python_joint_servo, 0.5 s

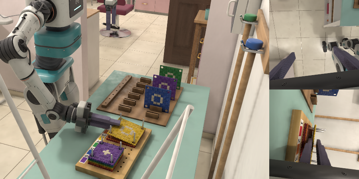R joints 57 81 -124 97 -81 -59 77, 468 -474 60, 99 7 -15, 15 -3 99, 14. L joints 93 98 -75 144 104 -101 47, 241 350 222, 0 0 -100, 0 -100 0, 128. Torso joints 392. Base. Camera 668 -1453 775, -12 87 -48, 98 17 6
right.servo_j([0.999, 1.412, -2.161, 1.687, -1.409, -1.031, 1.352])
right.gripper.move(0.014)
left.servo_j([1.622, 1.712, -1.314, 2.505, 1.817, -1.758, 0.815])
left.gripper.move(0.128)
torso.move(0.392)
base.move(0.000, 0.000, 0.000)

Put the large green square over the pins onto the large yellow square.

right.servo_j([0.977, 1.440, -2.168, 1.728, -1.422, -1.061, 1.333])
left.servo_j([1.622, 1.713, -1.314, 2.506, 1.817, -1.757, 0.815])
